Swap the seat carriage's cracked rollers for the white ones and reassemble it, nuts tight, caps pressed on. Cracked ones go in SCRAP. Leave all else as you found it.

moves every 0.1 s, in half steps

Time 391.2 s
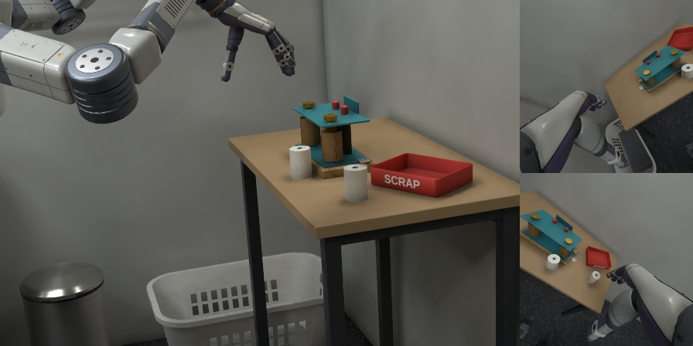C516 R495563652500600500597500525096t515488623i521606624m504606625r487607622l472604602e437550579 L453543779500600500403500475096t515512623i521394624m504394625r487393622l472396602e369540808

hold
B504500500
B513500500
B527500500
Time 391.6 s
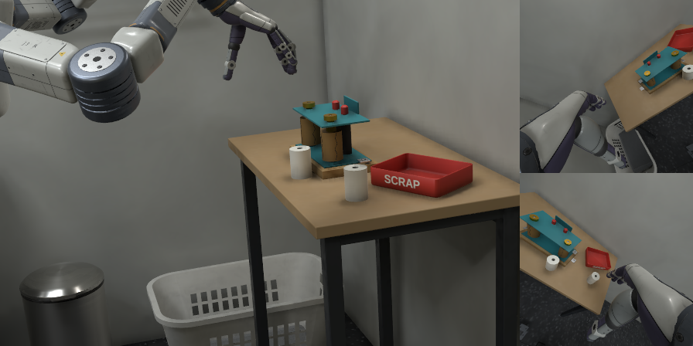C516 R497562653500600500597500525096t515488623i521606624m504606625r487607622l472604602e439550579 L455542779501600500403501475096t515512623i521394624m504394625r487393622l472396602e371540809

B540500499
B551500499
B560501499
B565501500
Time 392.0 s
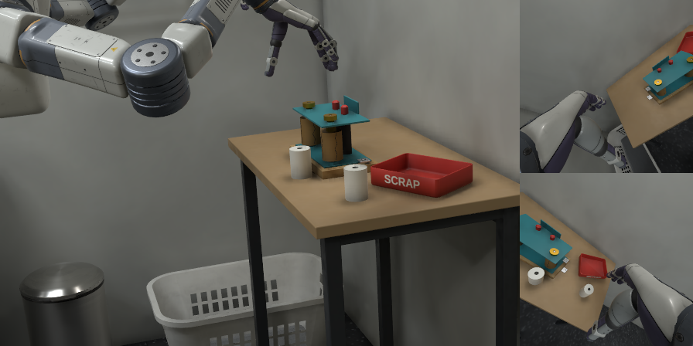C516 R519563658500600500597500525096t515488623i521606624m504606625r487607622l472604602e458550584 L477543785500600500403500475096t515512623i521394624m504394625r487393622l472396602e390540814

B567500499
B566500499
B561501499
B555501500
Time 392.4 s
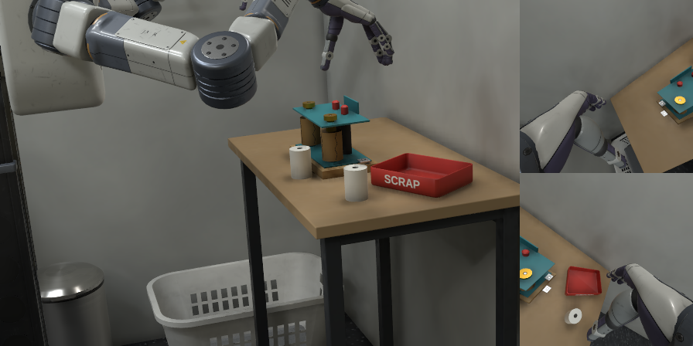C516 R545563665500600500597500525096t515488623i521606624m504606625r487607622l472604602e484550591 L504543791500600500403500475096t515512623i521394624m504394625r487393622l472396602e416540821

B546500500
B534500500
B520500499
hold
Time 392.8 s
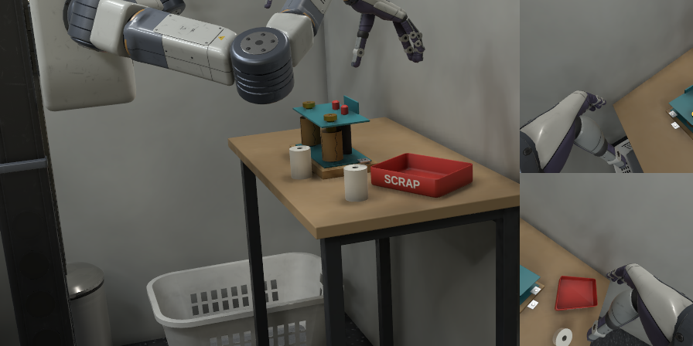C516 R558563668499600500597501525096t515488623i521606624m504606625r487607622l472604602e498550595 L516544795499600500403499475096t515512623i521394624m504394625r487393622l472396602e431540825

hold
hold
hold
hold
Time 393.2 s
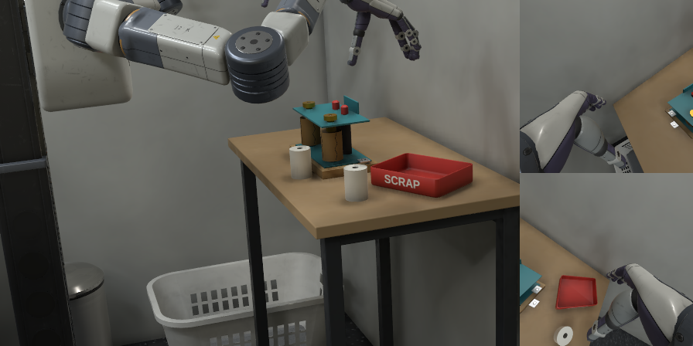C516 R556562667500600500597500525096t515488623i521606624m504606625r487607622l472604602e498550595 L514543794500600500403500475096t515512623i521394624m504394625r487393622l472396602e431540824

hold
hold
hold
hold
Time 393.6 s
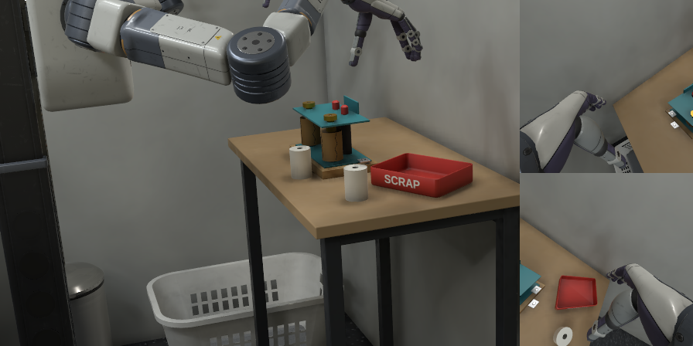C516 R556562667500600500597500525096t515488623i521606624m504606625r487607622l472604602e498550595 L515543794500600500403500475096t515512623i521394624m504394625r487393622l472396602e431540824

hold
hold
hold
Li499500500m500510500r500504501
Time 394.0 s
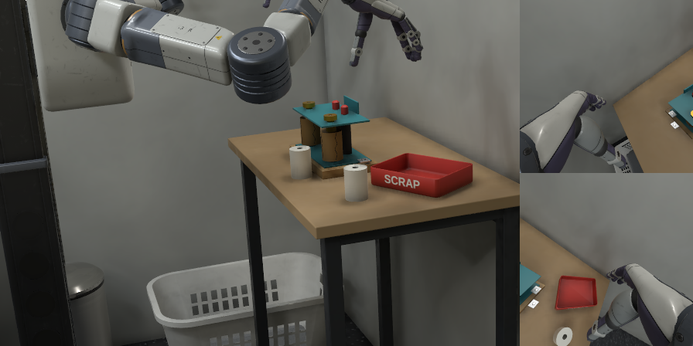C516 R556563667500600500597500525096t515488623i521606624m504606625r487607622l472604602e498550595 L515543794500600500403500475096t515512623i521394624m504394625r487393622l472396602e431540825

Li497500500m500534493r500524499l501512505
Li495500500m501554471r501557481l504543504
Li495500500m502547457r502558455l507562480
Lm502524463r503535451l505548455
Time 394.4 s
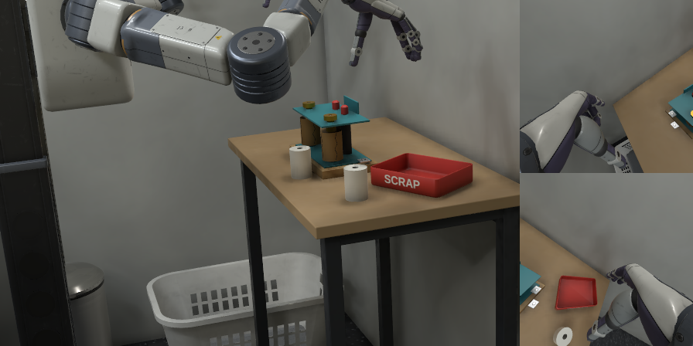C516 R556563667500600500597500525096t515488623i521606624m504606625r487607622l472604602e498550595 L515543794500600500403500475075t515512623i516395624m505449597r489451600l476442604e431540824

Lr501510469l502519458
Lm500502493r501501489l500500478
Lm500501495r500500495l501500495
Lr500499496l501500497
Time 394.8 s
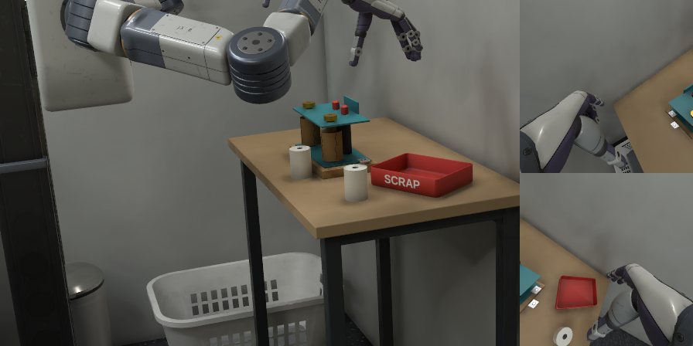C516 R556563667500600500597500525096t515488623i521606624m504606625r487607622l472604602e498550595 L515543794500600500403500475072t515512623i515395624m506457576r490460569l479461562e431540824

Lr500500498
Lr500500499
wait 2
Rm500499500
Ri498500500m500488501r500494501l500499500
Ri496500500m500457488r500467498l502482507
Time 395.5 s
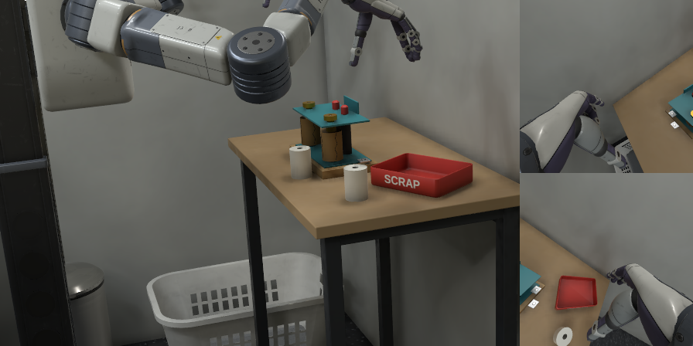C516 R556563667500600500597500525096t515488623i520606624m504597626r487602622l472602603e498550595 L515543794500600500403500475072t515512623i515395624m506457574r490460566l479461560e431540824

Ri495500500m502443464r502439474l505451500
Rm502459455r502447453l507439474
Ri498500500m502482467r504472453l505458452
Rr501494474l503486463
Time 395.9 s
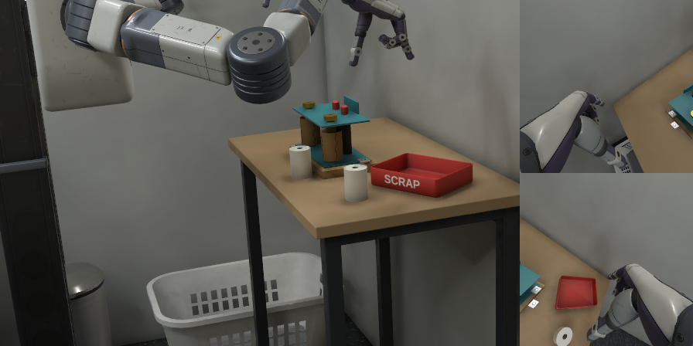C516 R556563667500600500597500525072t515488623i516605624m506544580r490540574l479537570e498550595 L515543794500600500403500475072t515512623i515395624m506457574r490460566l479461560e431540824

Rm500498493r500499492l500500482
Rr500500498l500501496
Rr500500498l500501497
hold
Rr500500498
Rr500500498l501500500
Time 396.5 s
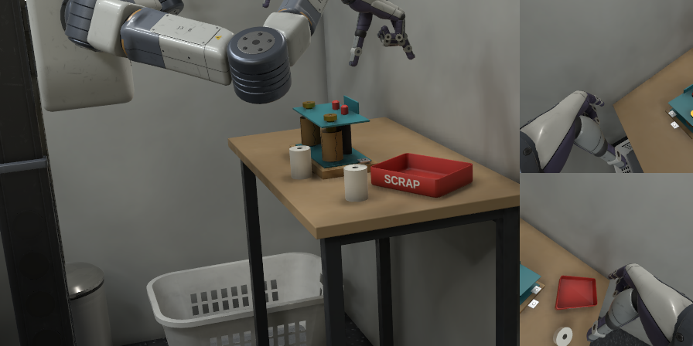C516 R556563667500600500597500525072t515488623i515606624m506543575r490540567l479539560e498550595 L515543794500600500403500475072t515512623i515395624m506457574r490460566l479461560e431540824

hold
Rr500501499
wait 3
R501500496500504500500t500504501i500496501 L504502491500496500500t500496502i500508502
R499502494500510500500t500512502i500489502 L507504477500488500500t500488501i500518498
R500506490500516500500t500512501i500486501 L516512458500480500500t500487501i500516497
